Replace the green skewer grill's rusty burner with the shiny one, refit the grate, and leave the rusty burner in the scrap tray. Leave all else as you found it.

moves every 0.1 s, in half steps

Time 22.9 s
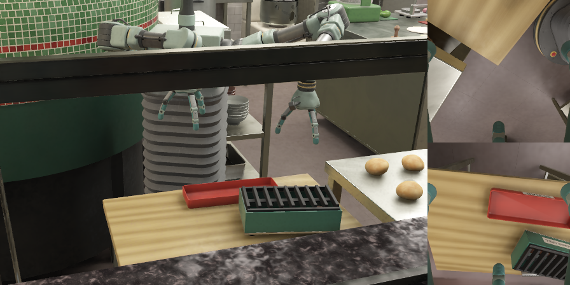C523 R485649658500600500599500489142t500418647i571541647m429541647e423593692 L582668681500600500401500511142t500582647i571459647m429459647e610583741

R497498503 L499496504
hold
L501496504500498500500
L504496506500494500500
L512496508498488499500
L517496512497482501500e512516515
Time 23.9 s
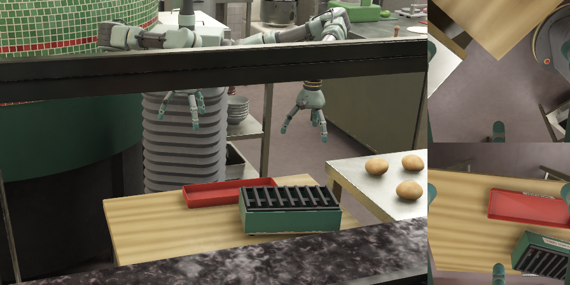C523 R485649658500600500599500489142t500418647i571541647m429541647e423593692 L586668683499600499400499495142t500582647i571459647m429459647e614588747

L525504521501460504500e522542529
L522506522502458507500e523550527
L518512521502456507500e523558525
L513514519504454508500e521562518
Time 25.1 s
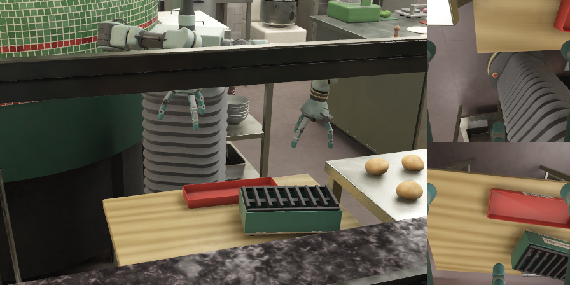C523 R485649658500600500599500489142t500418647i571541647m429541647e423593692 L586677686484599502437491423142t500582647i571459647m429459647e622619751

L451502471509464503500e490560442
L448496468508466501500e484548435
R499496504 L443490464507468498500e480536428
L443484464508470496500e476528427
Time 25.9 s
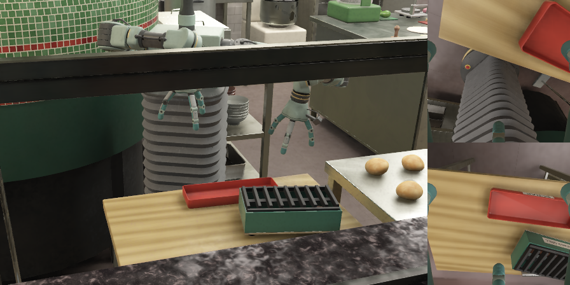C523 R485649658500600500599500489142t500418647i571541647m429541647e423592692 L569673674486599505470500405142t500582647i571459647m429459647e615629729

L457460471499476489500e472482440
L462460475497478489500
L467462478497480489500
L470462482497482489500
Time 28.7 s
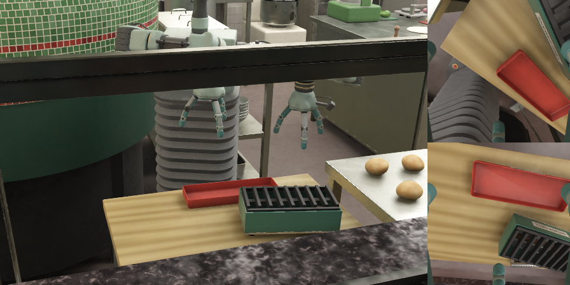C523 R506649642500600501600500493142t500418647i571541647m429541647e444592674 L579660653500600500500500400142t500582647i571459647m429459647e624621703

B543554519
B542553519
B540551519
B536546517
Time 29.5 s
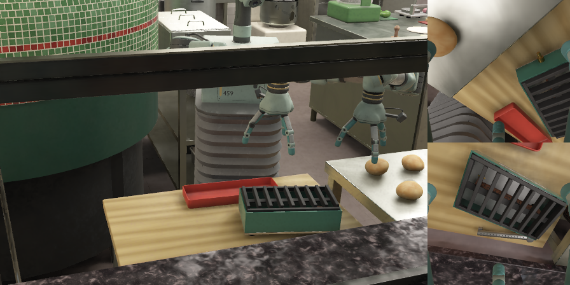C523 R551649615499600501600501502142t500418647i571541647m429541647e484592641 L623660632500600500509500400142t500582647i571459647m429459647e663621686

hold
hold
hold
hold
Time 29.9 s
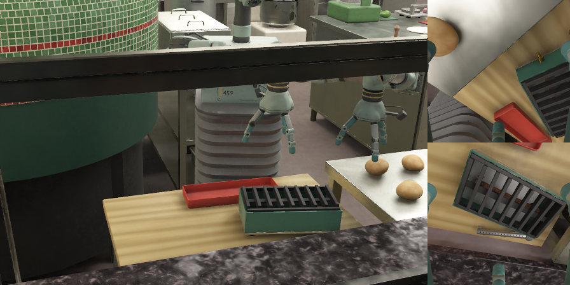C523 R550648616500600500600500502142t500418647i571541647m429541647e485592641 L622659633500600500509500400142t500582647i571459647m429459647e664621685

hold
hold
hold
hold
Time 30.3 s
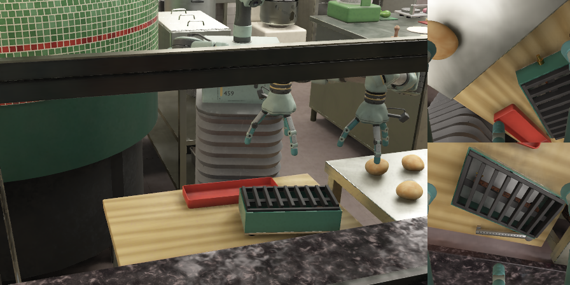C523 R552649615499600501600501502142t500418647i571541647m429541647e486592641 L623660632500600500509500400142t500582647i571459647m429459647e664621685

R504510501t500502500i498499500m502499500 Lt500497500i498501500m502501500
R516526497499498502500t500511500i491495500m509495500 Lt500489500i490506500m510506500
R537558489499496504500t500512500i490494500m510494500 L499498502t500488500i490506500m510506500
R553580482499494504500t500510500i491495500m509495500 Lt500490500i490505500m509506500
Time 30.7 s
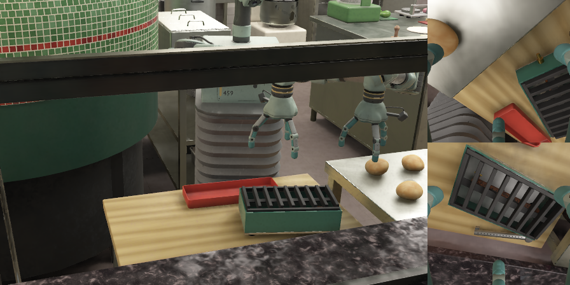C523 R554653614499600500600501503129t500428647i563536647m437536647e489595641 L622660632500600500509500400128t500572647i563464647m438464647e664621685

R560596478499492504500t500507499i491495499m509495499 Lt500493500i491505500m509505500
R560596478499492504500t500506500i491495500m509495500 Lt500495500i490506500m510505500
R547576484499494504500t500505500i497498500m503498500 Lt500495500i491506500m510505500
R533554490t500504500 Lt500494500i491506500m509505500
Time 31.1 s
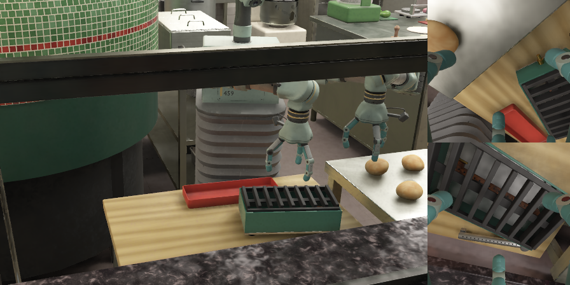C523 R565670610496600500600504508109t500436647i553531647m447531647e503606641 L623660632500600500509500400106t500564647i551470647m448470647e664621686

R516526497t500503501i489493500m511493500 Lt500493500i490506500m510506500
Rt500499500i498499500m502499500 Lt500492500i490505500m510506500
Rt500502500i496498500m504498500 Lt500492500i490506500m510506500
Ri504502499m496502499 L497498501t500491500i490506500m510506500
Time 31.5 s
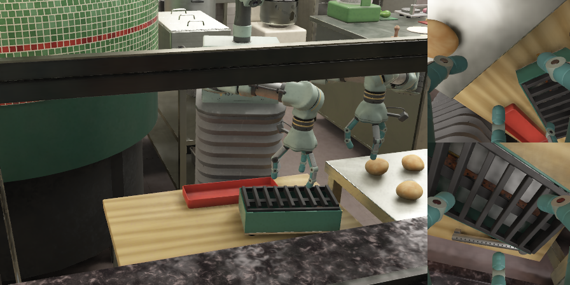C523 R567673609496600500600504508101t500438647i549528647m451528647e507609642 L623660632500600500509500400082t500555647i540477647m460477647e664621685

Lt500492500i490506500m510506500
Lt500491500i489506500m511506500
Ri501501500m499501500 Lt500488500i495503500m505503500
R496496505 Lt500488500i495503500m505503500
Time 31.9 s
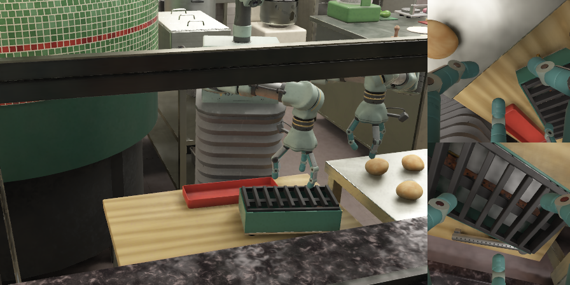C523 R567673609496600500600504508104t500440647i552530646m448530646e507609642 L623660632500600500509500400057t500543647i529484647m471483647e664621685

R494494506 Lt500487500i497502500
Lt500494498i490505497m509506497
Lt500498500i498501500m502501500
Lt500495499i495503498m506503498
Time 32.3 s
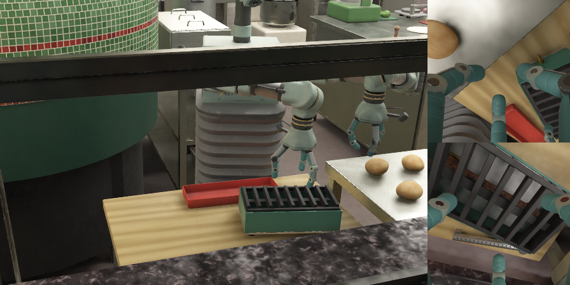C523 R567673609496600500600504508104t500440647i552530646m448530646e506608642 L623660632500600500509500400040t500532646i522487646m477487646e664621685

Lt500486496i487507494m513507494
Lt500499500i502499500m498499500
R497502503 Lt500503501i506496502m493496502
R497514503
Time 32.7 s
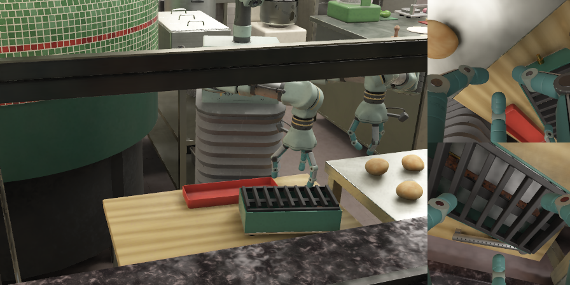C523 R567673609496600500600504508104t500440647i552530646m448530646e506609642 L623660632500600500509500400035t500528646i521488645m479488645e664621685

R497530503500498500500 Lt500502501
R497548503 Li502499501
R497556503
R499552504
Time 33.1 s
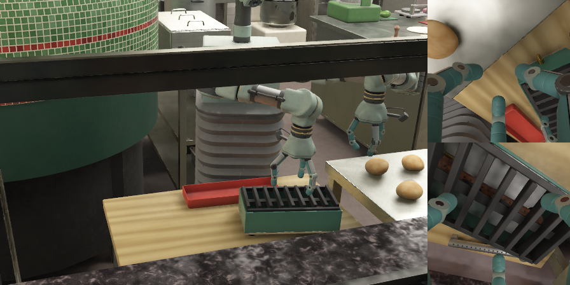C523 R567680609496600500600504509104t500440647i552530646m448530646e506613641 L623660632500600500509500400043t500530647i525485647m474485646e664621685

R499540504
R499530504
R497522503
R497512503
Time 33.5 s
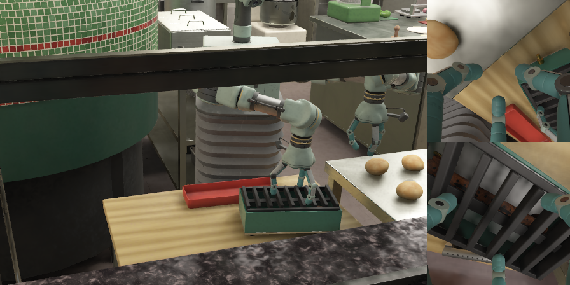C523 R567687610496600500600504509104t500440647i552530646m448530646e506618641 L623660632500600500509500400043t500530647i526485647m474485646e664621685

hold
hold
hold
R497508503
R497518503499500502500t500501500i499499500m501499500
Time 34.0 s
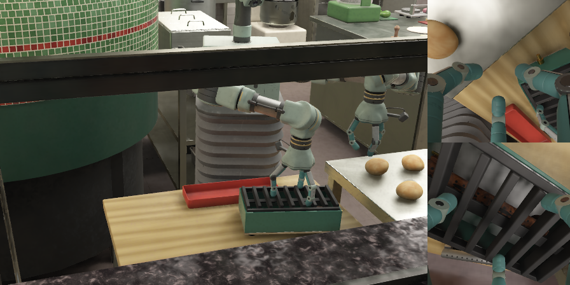C523 R567688609496600500600504509104t500440647i552530646m448530646e506618641 L623660632500600500509500400043t500530647i526485647m474485646e664621685

R495524503498500506500
R497522503498500512500i500499500
R495516503497500514500t500505500i495496501m506496501
R494514504499500515500t500512500i487491500m515491500
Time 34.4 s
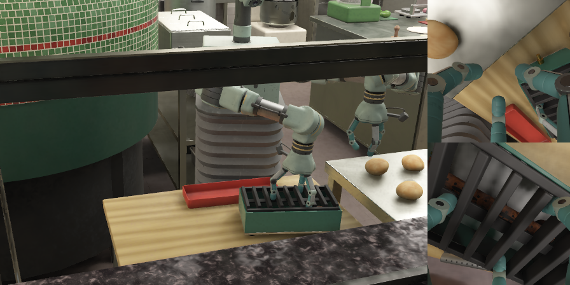C523 R567691609490600499599510508100t500441647i547530647m450530646e510620642 L623660632500600500509500400043t500530647i526485647m474485646e664621685

R494514504498500512500t500522498i476484496m526484497
R495514503499500508500t500529496i469479492m533479493
R493514502498500506500t500526497i475481494m526481494
R493514502499500504500t500525497i479483495m520483495
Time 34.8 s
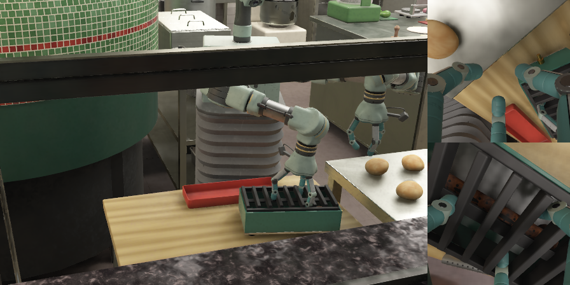C523 R567692609485599499599515508087t500444646i540529646m461529646e514621644 L623660632500600500509500400043t500530647i526485647m474485646e664621685

R493516502500500506500t500519499i486486498m512486498
R493516502499500508500t500512499i491491499m508492499
R493514502499500508500t500504500i497496500m502497500
R492514504499500510500t500502500i499493501m501493500
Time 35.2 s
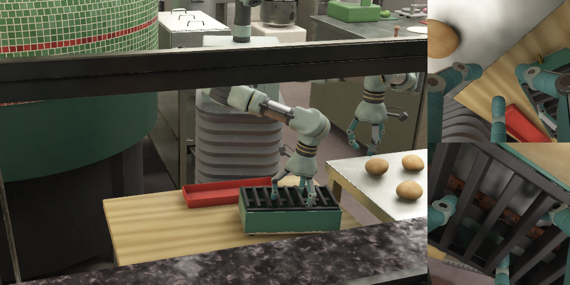C523 R566693609483599499598517508087t500444646i539530646m461530646e516621645 L623660632500600500509500400043t500530647i526485647m474485646e664621685

Ri493489501m507489501
hold
R492510504i492489500m508489500
Rt500509500i495492499m505492499
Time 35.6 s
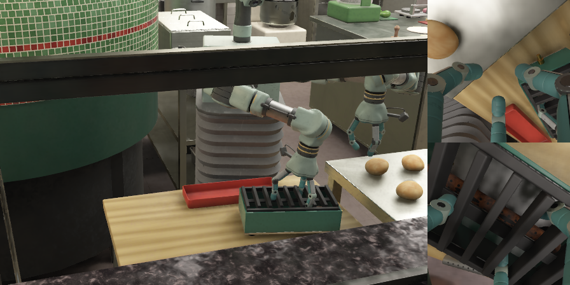C523 R567693609481598499598519508087t500442646i539528647m461528647e517621645 L623660632500600500509500400043t500530647i526485647m474485646e664621685

Rt500522499i479483494m521483494
Rt500535494i465475485m535475485
Rt500539492i461472482m539472482
Rt500539492m538472482
Rt500539492
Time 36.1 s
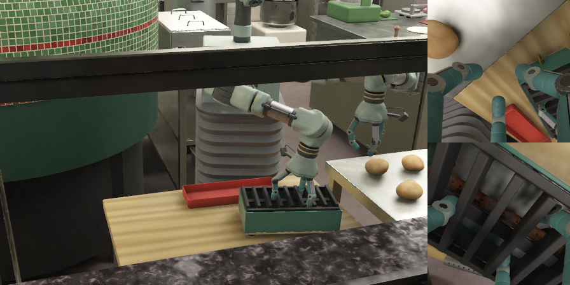C523 R566693609479598498597521508079t500445646i534528645m466528646e518621646 L623660632500600500509500400043t500530647i526485647m474485646e664621685

Ri465471483
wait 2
R494500504
R494494506
R494488506
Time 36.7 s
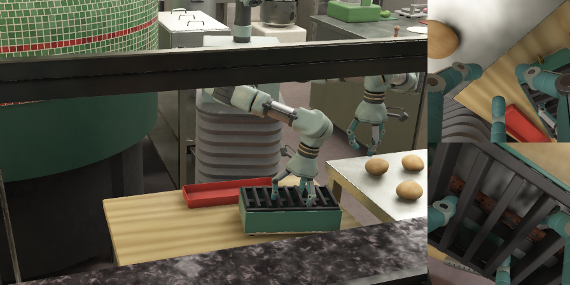C523 R566693609479598498597521508078t500445646i532528645m466528646e518621646 L623660632500600500509500400043t500530647i526485647m474485646e664621685

R492478506
R492464506
R490450505
R477442501
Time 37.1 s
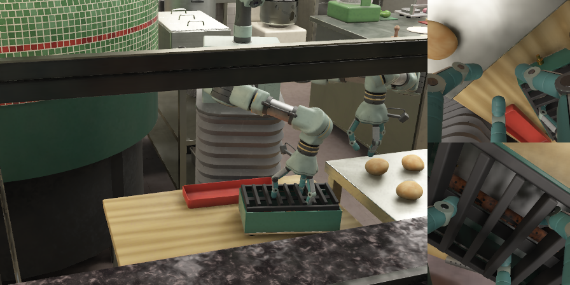C523 R566691609480598499598521508078t500446646i532529645m467529645e517619645 L623660632500600500509500400043t500530647i526485647m474485646e664621685

R460442495
R434452482
R415456476
R396468469
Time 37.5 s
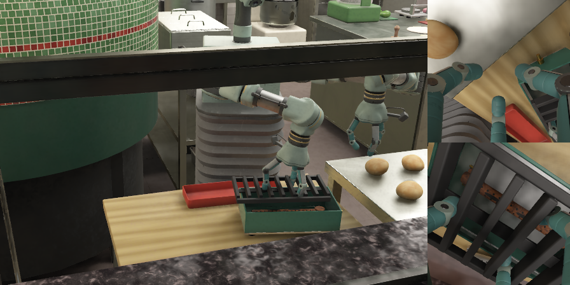C523 R557684607479598498597521508078t500446646i532529645m467529645e507612641 L623660632500600500509500400043t500530647i526485647m474485646e664621685

R390476469 L495498503
R386486468500500500500 L484500499
R386490468 L465504492
R386490468 L435512480
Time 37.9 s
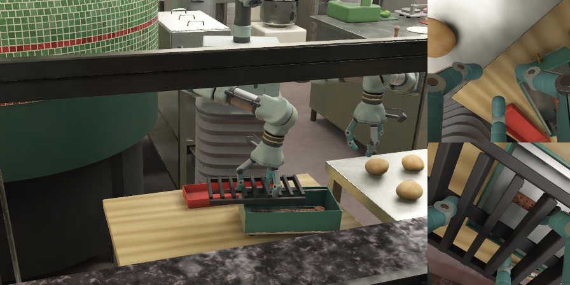C523 R537682601480598498598520508078t500446646i532529645m467529645e489609637 L621661631500600500509500400043t500530647i526485647m474485646e663621684

R386490468 L407518469
R386490468 L386524462
R387490466 L379526459
R388490469 L377526459
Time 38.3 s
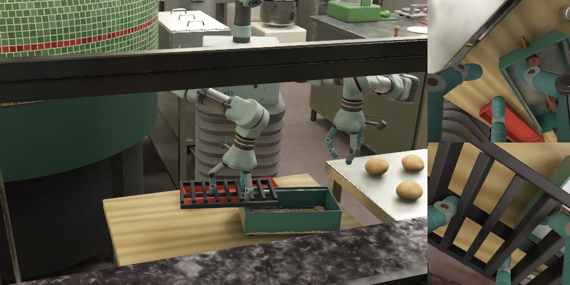C523 R518682594480598499598520508078t500446646i532529645m467529645e473608636 L603665625500600500509500400043t500530647i526485647m474485646e654624670

R392488470 L377526459
R403488474 L377526459
R418488479 L379528459
R442490485 L382538461
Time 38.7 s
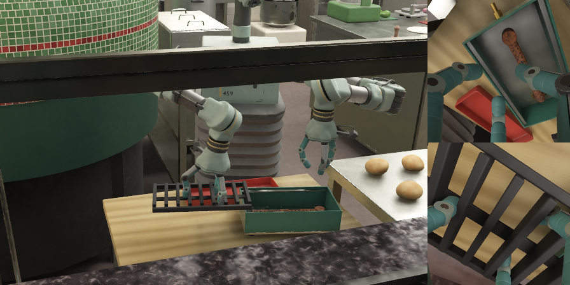C523 R500682589480598499598520509078t500446646i532529645m467529645e461607637 L582670617500600501509501400043t500530647i526485647m474485646e638628656

R463490492 L392550464
R482490498 L414572473
L441588482
R501488504499500504500 L469584492
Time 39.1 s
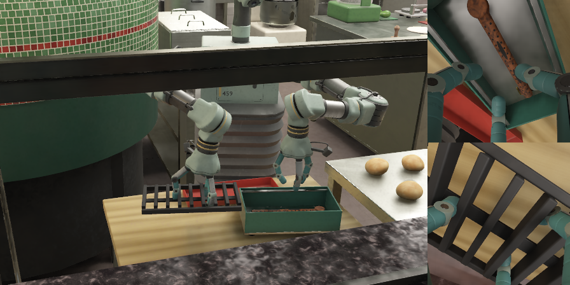C523 R495682587480598499598520509078t500446646i532529645m467529645e458607638 L565682611501600501509501400043t500530647i526485647m474485646e624635648

L488564498
L499534504
L501512504
hold
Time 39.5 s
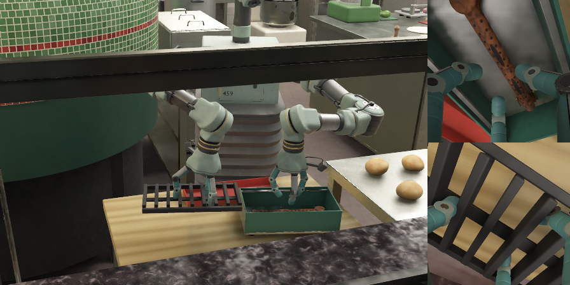C523 R495682587479598498597521509078t500446646i532529645m467529645e459607638 L564691610500600500509500400043t500530647i526485647m474485646e623641648

hold
hold
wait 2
R503490503 L503496503
hold
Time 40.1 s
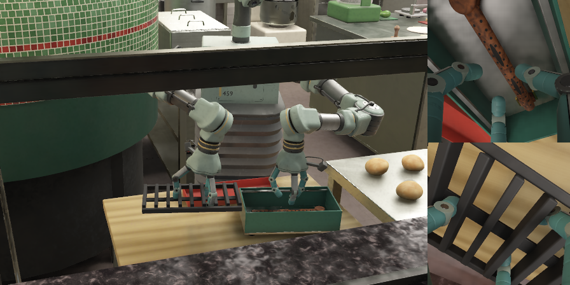C523 R495682587479598498597521508078t500446646i532529645m467529645e459607638 L564690610500600500509500400043t500530647i526485647m474485646e623641648

R503490505 L503496505
hold
hold
hold
L501514503500502500500
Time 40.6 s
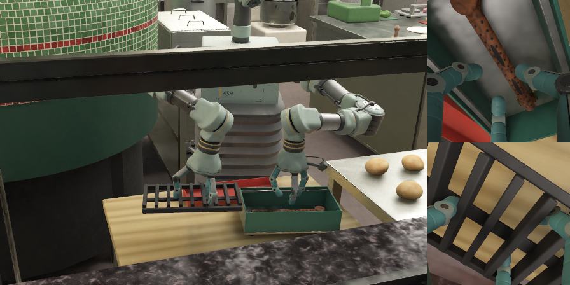C523 R495682588479598498597521509078t500446646i532529645m467529645e459607638 L564690611500600500509500400043t500530647i526485647m474485646e623641648

L504530501
L504548501
L504552501
L501550503
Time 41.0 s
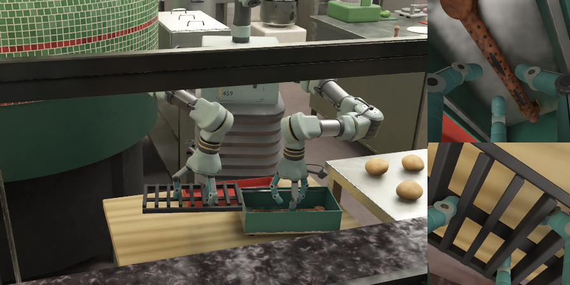C523 R495682588479598498597521509078t500446646i532529645m467529645e459607638 L565697610500600500508500400043t500530647i526485647m474485646e623645649

L501540504
L501524504
hold
hold
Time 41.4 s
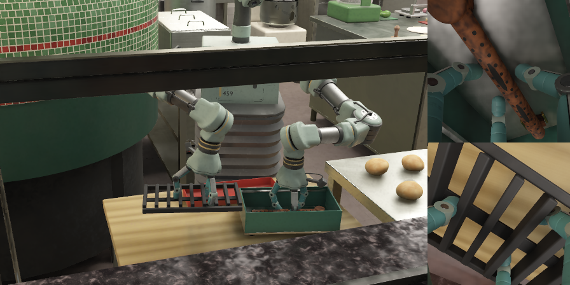C523 R495682588479598498597521508078t500446646i532529645m467529645e459607638 L565703610500600500508500400043t500530647i526485647m474485646e623649650

hold
Lt500496500i496503500m503502500
Lt500488500i489506500m509506500
Lt500488500i490506500m510506500
Lt500495500i495503500m506503501
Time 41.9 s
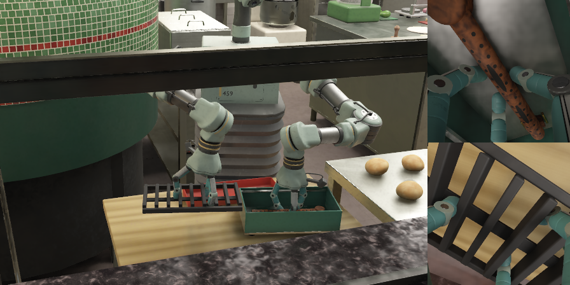C523 R495682588479598498597521508078t500446646i532529645m467529645e459607638 L565703610500600500508500400028t500522647i519489647m480489647e623649650

L499496504t500502499i496503499m505503500
Lt500494498i494504497m504503498
Lt500489496i489507494m509506495
Lt500484494i485510491m513508492
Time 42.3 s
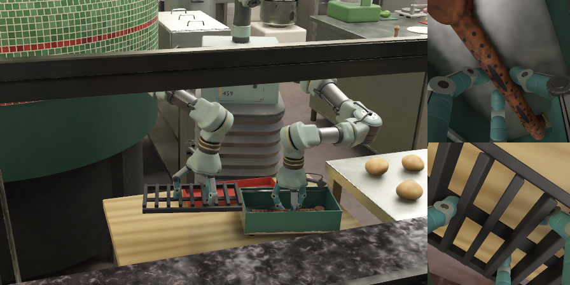C523 R495682588479598498597521509078t500446646i532529645m467529645e459607638 L565703610500600500508500400024t500522647i515490646m484489647e623649650

L499494504t500485494i485510492m513509492
L499484504
L499468504i490509494
L501450504
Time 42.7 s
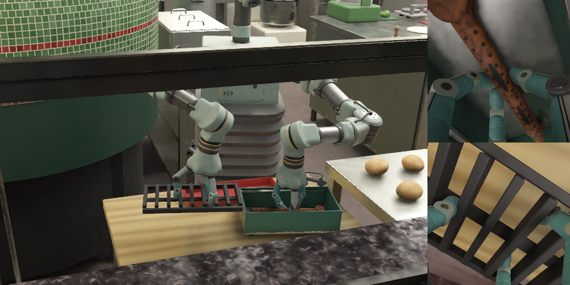C523 R496682587479598499597521509078t500446646i532529645m467529645e459607638 L565702610500600500508500400018t500522647i510491645m488490644e623648650

L501432504
L497410508
L491392514
L474398540500496500500
